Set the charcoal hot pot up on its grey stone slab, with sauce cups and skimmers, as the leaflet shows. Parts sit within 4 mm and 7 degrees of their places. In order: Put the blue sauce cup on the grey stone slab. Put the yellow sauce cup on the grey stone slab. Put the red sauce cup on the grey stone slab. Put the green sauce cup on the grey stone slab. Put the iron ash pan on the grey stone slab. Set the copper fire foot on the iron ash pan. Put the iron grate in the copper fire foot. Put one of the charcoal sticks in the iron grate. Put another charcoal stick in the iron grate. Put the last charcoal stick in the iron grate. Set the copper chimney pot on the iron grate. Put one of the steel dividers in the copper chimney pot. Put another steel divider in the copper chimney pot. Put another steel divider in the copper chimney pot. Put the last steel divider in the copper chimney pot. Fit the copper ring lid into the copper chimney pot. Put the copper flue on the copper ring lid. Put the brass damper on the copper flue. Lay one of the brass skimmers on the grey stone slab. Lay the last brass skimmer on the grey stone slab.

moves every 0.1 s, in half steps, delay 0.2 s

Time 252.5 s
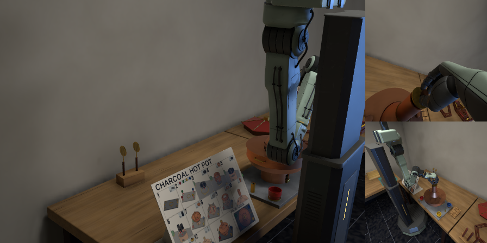C520 R607628664494597524470475592013t519539649i531571650m508571650r487552567e589646581

R499510498
R499510498
R500506500
hold
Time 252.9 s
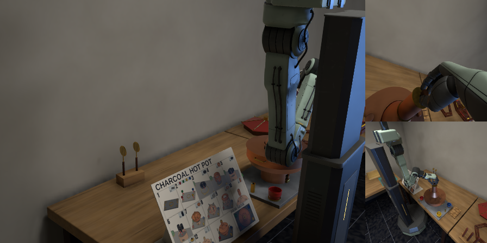C520 R607630664494597525470475592013t519539649i531571650m508571650r487552567e588646579

hold
Rt501506498i500497499m500496498
R500500500t499500500i500499500m500499500
Rt500499500i500501500m500501500
hold
R500500500t500499500i500501500m500501500
Rt500499500i500501500m500501500
Rt500495500i500506500m500506500r500500501
Rt500491499i500510499m500511499r500498506
Rt500493500i500508500m500509499
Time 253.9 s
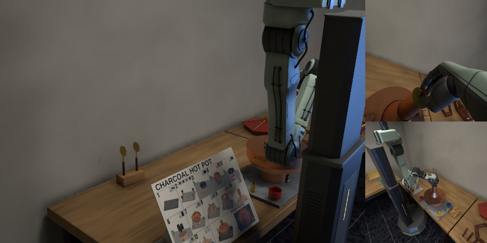C520 R607630664494597524470475592018t519537649i531573650m508574650r487552567e588646579

Rt500497500i500504500m500504500r500499506
Rr500499506
Rm500499500r500499506
R500496500t501502500i500499500m500498500r500499505
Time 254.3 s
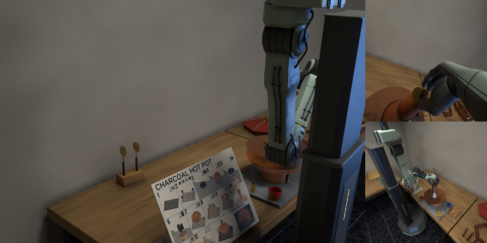C520 R607630664494597525470475592033t519530648i531582650m508583650r487550574e588646579

R498474501t500504500i500496500m500495500
R494452506498502501500t501503500i499499500m500498500
R476442523498506504500t501507499i499497500m500497499r500500498
R454442541495508507500t500501500i500498500m500499500r500499500
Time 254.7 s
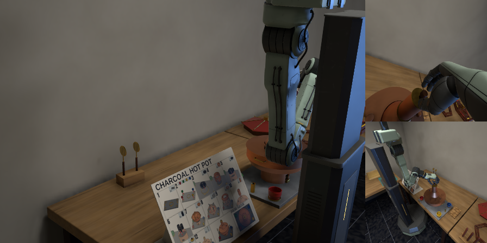C520 R606626664494597525470475592028t519533648i531580650m508580650r487549579e591645584

R433460551494510506500t500502500m500498500
R421478555494512506500t499498500m500500501r500500501
R415490549494514506500t500499500
R416494542495514503500
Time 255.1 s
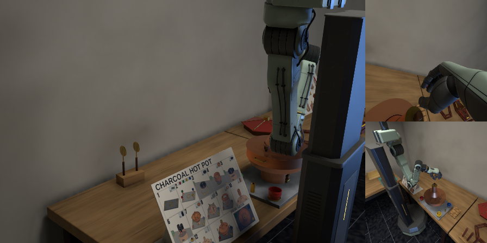C520 R593615675491597520479478595023t520536648i531578650m508578650r487548579e592641598

R417498537496516500500
R417500537496516500500
R415500536496516500500
R411500538496518500500
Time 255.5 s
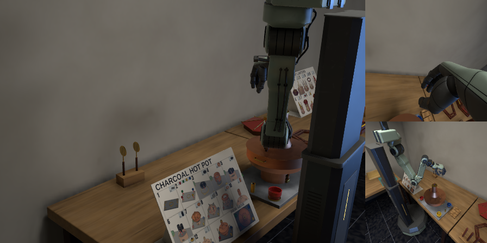C520 R577615682492598517489482598024t520535648i531578650m508578650r487549579e582640605

R406502537496520500500
R401502537496520500500
R392504533497520502500
R384506528497520502500
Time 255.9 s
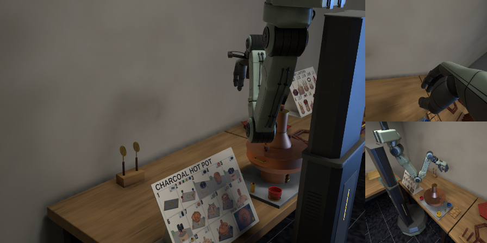C520 R557615691494599513504487599024t520535648i531578650m508578650r487549579e568636612

R383510518498520504500
R381512507499520505500
R382514492500518504500
R383514478501518506500
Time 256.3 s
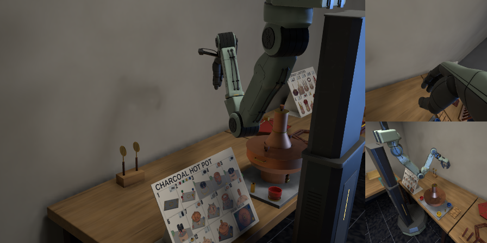C520 R532617696494599511520490598024t520535648i531578650m508578650r487549579e553632614

R387516464502518508500
R391518452502518508500
R398518441503518510500
R403520434505518509500
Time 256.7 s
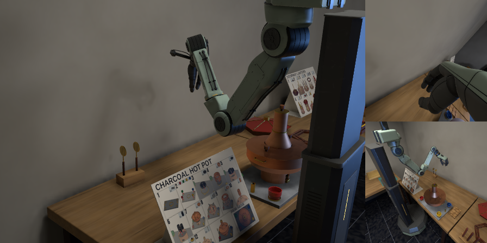C520 R506620691491599513534491594024t520535648i531578650m508578650r487549579e540631608

R406526430505516509500
R408532429505518509500
R411544431506520506500
R415558434505520504500
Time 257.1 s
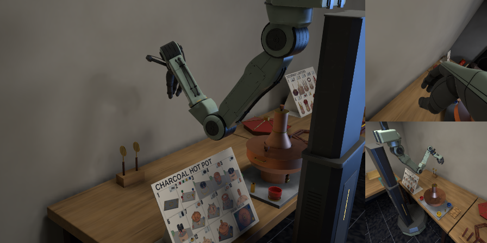C520 R484625677487597519547490587024t520535648i531578650m508578650r487549579e531631598

R424572440502520503500
R432580447502520503500
R441588458500520504500
R450588467499520505500
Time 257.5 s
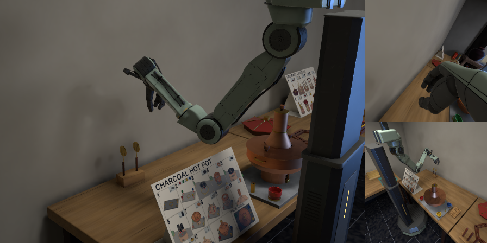C520 R466639664488596524561488578024t520535648i531577650m508578650r487549579e525630590

R463582476496518505500
R472570484497514506500
R483556491497510506500
R493544495498506504500
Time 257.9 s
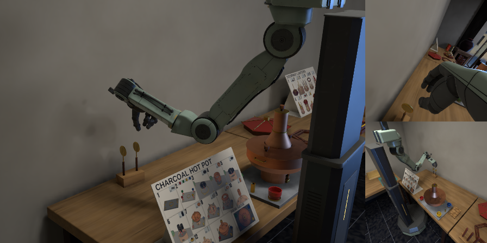C520 R456658657489596526572490568024t520535648i531577650m508578650r487549579e520628588

R496524498
hold
hold
hold
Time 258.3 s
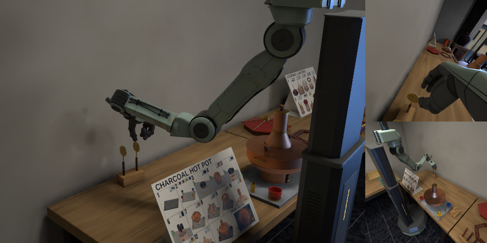C520 R454666656488596525575492565024t520535648i531577650m508578650r487549579e520627588

R496518509501498502500i500499500m500497499
R490538518501494502500t500504500i500495500m500494499
R488544519500494500500
R487538514500494500500i500495500m500495500
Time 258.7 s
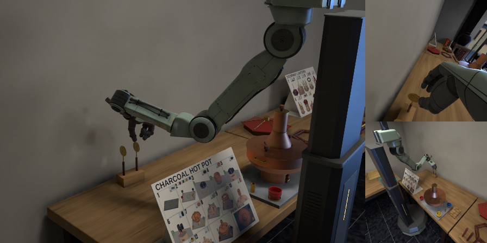C520 R453668657487596526575492566023t520535648i531577650m508577650r487549579e520627588

R490528511t500503500i500495500m500496500
R494518506t500503500i500495500m500496500
R497508502i500495500m500495500
Rt499503500i500495500m500496500
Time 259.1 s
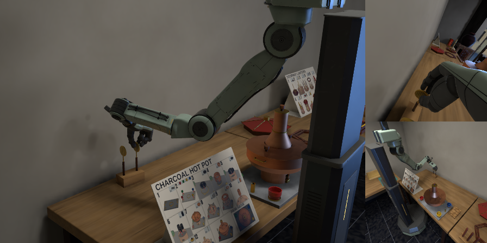C520 R451676660487596525572492569010t520540648i531570650m508570650r487549579e519626590

Rt499503500i500495500m500496500
Rt500503500i500495500m500495500
Rt500504500
Rt500502499i499498499m500499499
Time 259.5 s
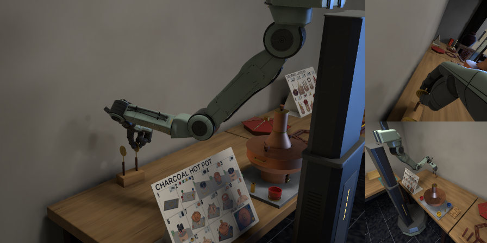C520 R450677660486596525572492569002t519543648i531564650m508565650r487549579e519626590

Rt501509497i498496498m500498498r500500498
Rt502516494i498493496m499494496r500500496
Rt502518494i498492497m499492496
Ri498491497r500500496
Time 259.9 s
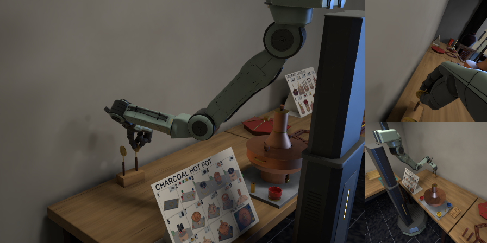C520 R450677660486596525572492569000t519544648i530563650m508564649r487549578e519626590

Rr500500497
Rr500500497
Rr500501497
R500496500
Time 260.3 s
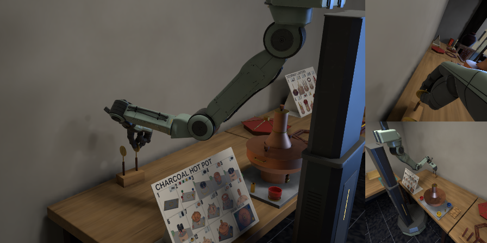C520 R450677660486596525572492569000t519545648i530562650m508564649r487549573e519626590

R500476500r500501497
R500452500
R503428501r500501497
R507412505
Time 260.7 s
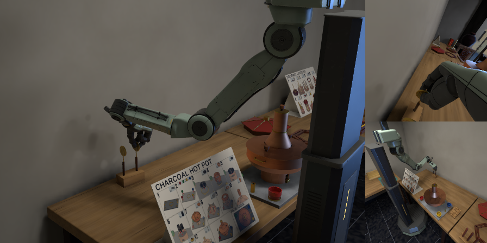C520 R450673660486596525572492569000t519545648i530562650m508564649r487550570e519626590

R522406522
R542410540r500501499
R562430559
R576452571500498500500
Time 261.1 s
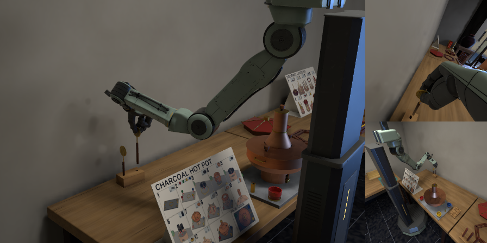C520 R454654663486596525572493569000t519545648i530562650m508564649r487551568e519625592

R585472578
R588486579500500500500
R588494579
R588498579
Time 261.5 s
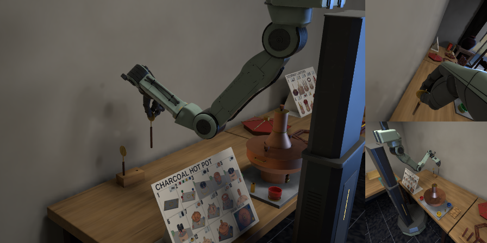C520 R471644679485596524571493570000t519545648i530562650m508564649r487551567e528629599

R588500579
R589500578502500499500
R591498577
R592498574
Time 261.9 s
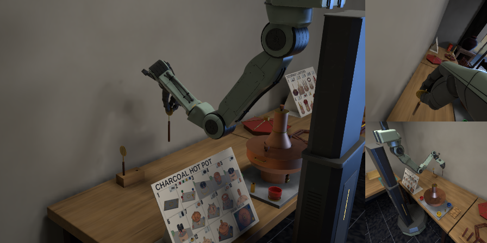C520 R491644696485596524571494570000t519545648i530562650m508564649r487551567e537631606

R595500567
R600500560
R605500552502498499500
R608498546
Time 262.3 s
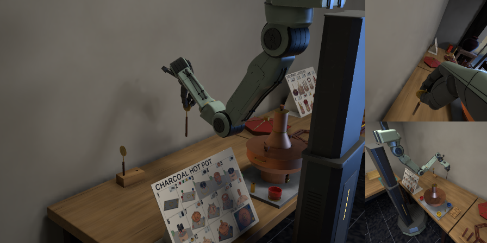C520 R514644713485596524571493570000t519545648i530562650m508564649r487551567e547632611

R610498538
R613500531
R617500522500500500500
R616500513
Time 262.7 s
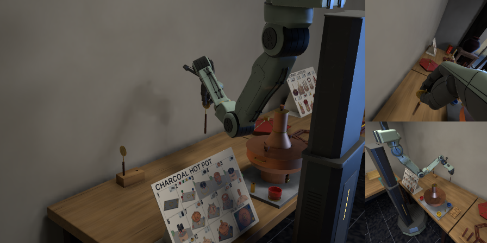C520 R536644721485596524570493571000t519545648i530562650m508564649r487551567e558634613

R616500504
R618500496
R617498490
R617500482
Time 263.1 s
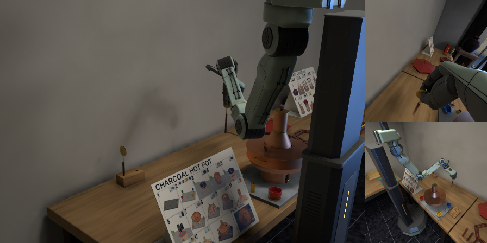C520 R562644723485596524570494571000t519545648i530562650m508564649r487551567e569636612

R616500476
R613500471
R614498468
R613500467500498500500
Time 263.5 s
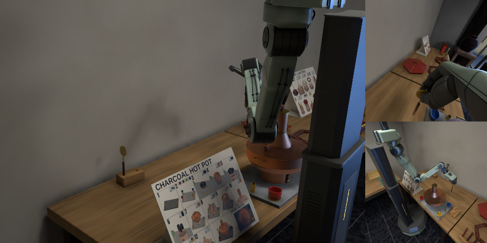C520 R590644717485596524570494571000t519545648i530562650m508564649r487551567e578639607

R613500467
R613502467
R611508468
R609518469
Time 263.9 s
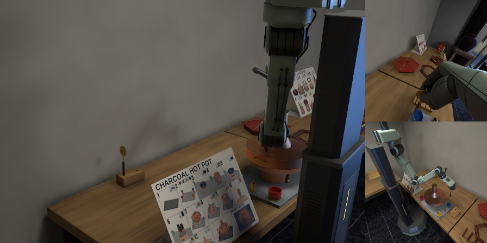C520 R612644711484596524569494572000t519545648i530562650m508564649r487551567e587640603

R597532471t501516494
R578544475
R553550483501500497500
R532552491
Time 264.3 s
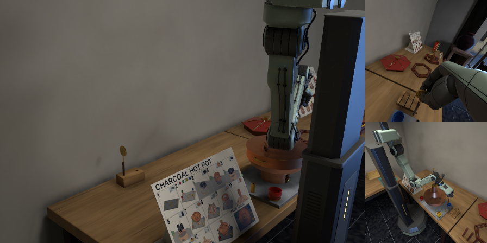C520 R637651703484596524569494572000t519545648i530562650m508564649r487551567e593641598

R516546495
R503536498
R500518500
R500504500
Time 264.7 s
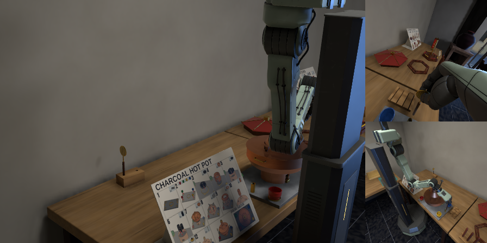C520 R641661702484596524569493572000t519545648i530562650m508564649r487551567e593642595

hold
hold
R499502498501502502500
R500504496503506505500
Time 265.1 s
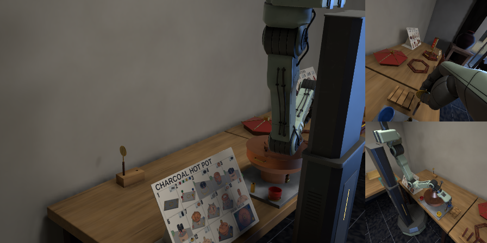C520 R641661702485596524569493572000t519545648i530562650m508564649r487551567e593642594

R499504494505508504500
R496502493
R493502492
R493502492
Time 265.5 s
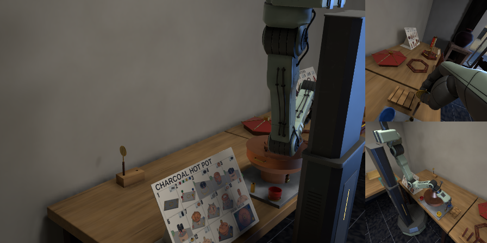C520 R641662701483595527572493569000t519545648i530562650m508564649r487551567e592643592

R493502492
R493502492
R492504491
R492504491
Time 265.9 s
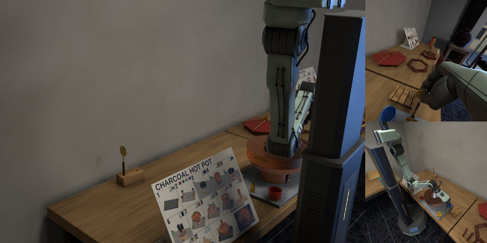C520 R639663700484595527572493569000t519545648i530562650m508564649r487551567e590644590

R494504494
R498506497
R500508500
R500508500
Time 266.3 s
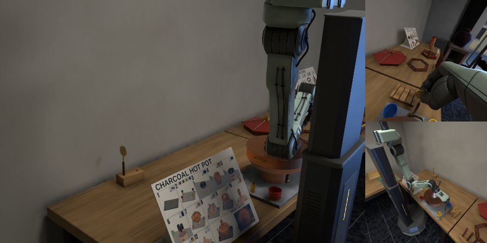C520 R638664698484595527572493569000t519545648i530562650m508564649r487551567e589644589

R500508500
R499510498
R499510498
R500510500
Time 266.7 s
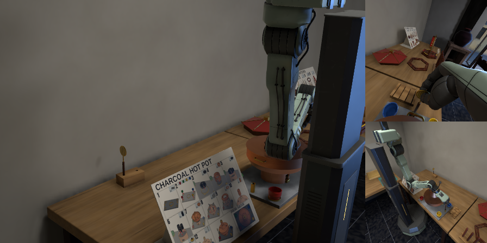C520 R638666698484595527572493569000t519545648i530562650m508564649r487551567e589644588

R500512500
R500512500
R500510500
R500510500
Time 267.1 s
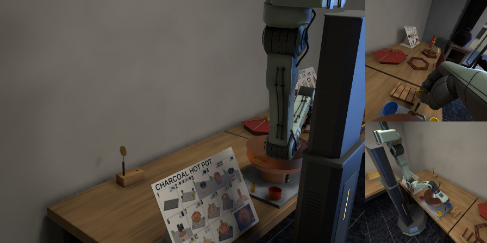C520 R638669698484595527572493569000t519545648i530562650m508564649r487551567e589645587

R500510500
R500510500
R500512500
R499512498
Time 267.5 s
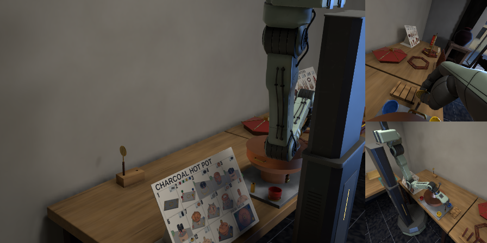C520 R638671698484595527572493569000t519545648i530562650m508564649r487551567e588645587

R499510498
R500510500
R500510500
R500512500
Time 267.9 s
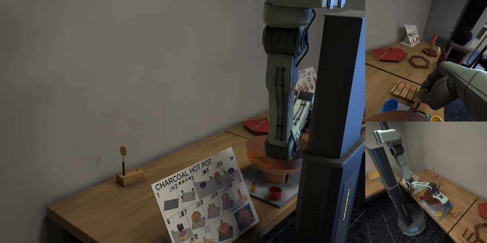C520 R638673698484595527572493569000t519545648i530562650m508564649r487551567e588645586

R500512500
hold
hold
Rt500509497i499496498m500496498
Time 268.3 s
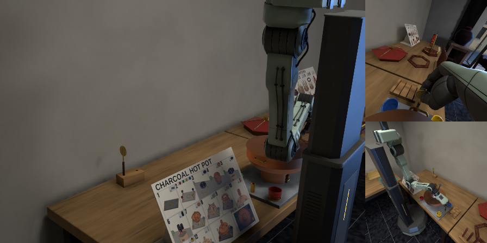C520 R638675698484595527572493569000t519545648i530562650m508564649r487551567e588645586

Rt500501500i500499500m500499500
R499504498t500499500i500501500m500501500
hold
Rt500500499i500501500m500501500
Rt500499500i500501500m500501500
Rt500496500i500506500m500505500
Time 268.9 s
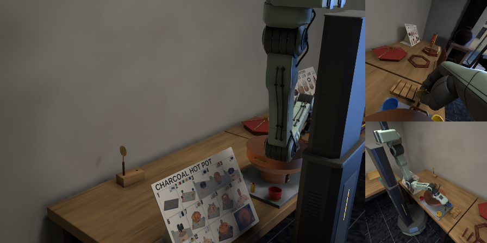C520 R638675698484595527572493569002t519543648i530564650m508565649r487551567e588645586

R500494500t500490501i500513501m500510500r500498505
R500472500t501490500i500513500m500511500r500499506
R497448502t501494501i500508500r500500508
R480432509t501499500r500499507
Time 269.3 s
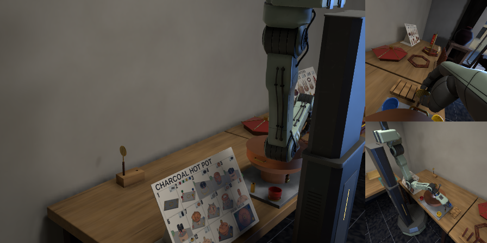C520 R638673698484595527572493569020t519535648i530575651m508574649r487550571e588645586

R456428519t500501500
R425444534r500498504
R401470544t500501500
R389488548498502501500
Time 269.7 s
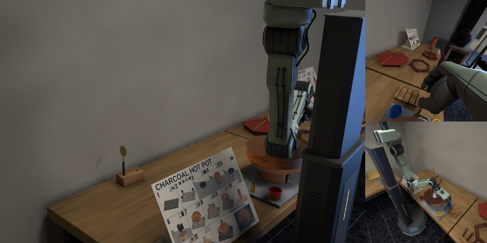C520 R629659702484595527572493569024t519534648i530577650m508577649r487549578e588644591

R388498549
R389502548
R389502548
R388502549500500500500
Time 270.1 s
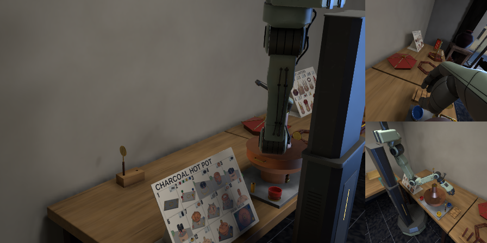C520 R604658713484595527573493568023t519535648i530577650m508577649r487548580e582643597

R388502549
R387502548
R387502545
R387502541500502500500
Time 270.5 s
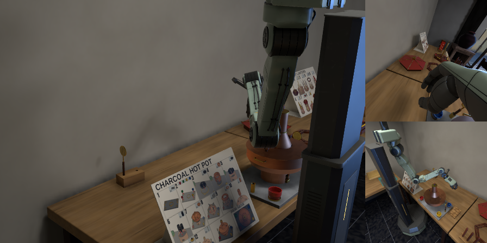C520 R580658724485595526573493568023t519535648i530577650m508577649r487548580e574639606

R387502536
R382504527
R379504520
R380502508
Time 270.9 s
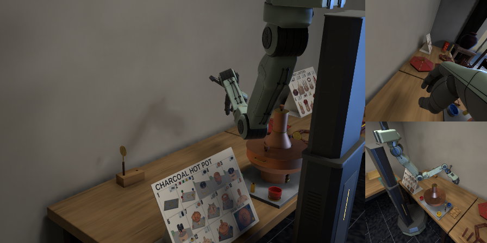C520 R554659733485595526574493567023t519535648i530577650m508577649r487548580e564634615

R381502498
R381502486500502500500
R381502475
R385504461
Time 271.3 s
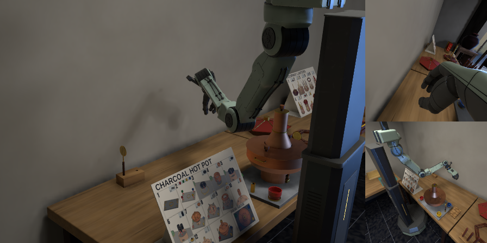C520 R528660733486595527575493566023t519535648i530577650m508577649r487548580e552629619

R390504451
R396504438
R401502430
R408502422498502501500
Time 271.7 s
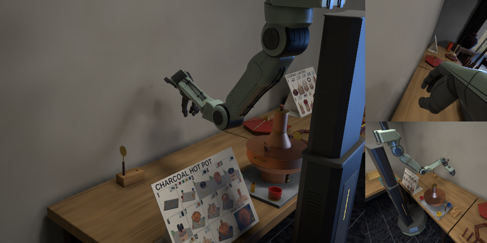C520 R503661723486595527575493566023t519535648i530577650m508577649r487548580e541627616

R414504416
R420504410
R426504404
R429502402499500498500
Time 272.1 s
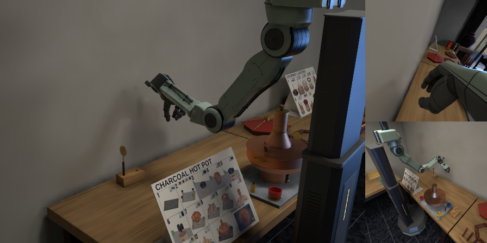C520 R483662704486595527576493565023t519535648i530577650m508577649r487548580e532627608

R432504399
R432504399497502499500
R432504399
R431504401
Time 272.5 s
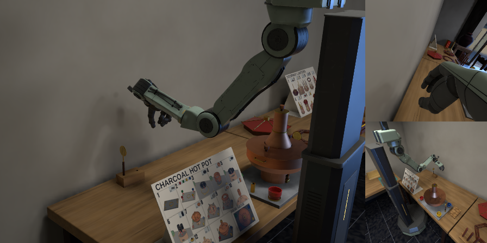C520 R468662682487595527576492564023t519535648i530577650m508577649r487548580e526628599

R433504400
R435502404
R439502411
R446502423497502499500
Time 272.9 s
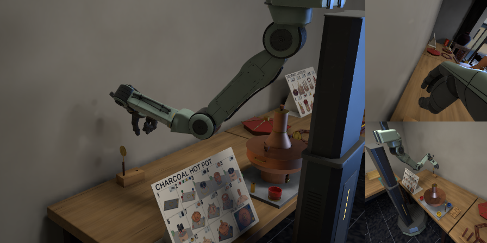C520 R452663661487595527576492564023t519535648i530577650m508577649r487548580e518625590

R454506434
R466512450
R478516466
R488510484
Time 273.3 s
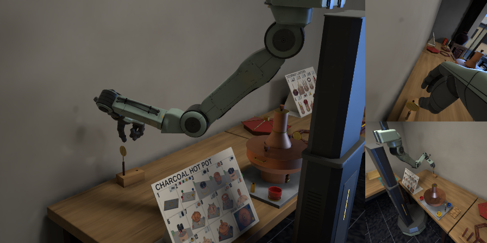C520 R442665645488596527577492563023t519535648i530577650m508577649r487548580e511621585

hold
hold
hold
R496518509500496500500t500503500i500495499m500497500
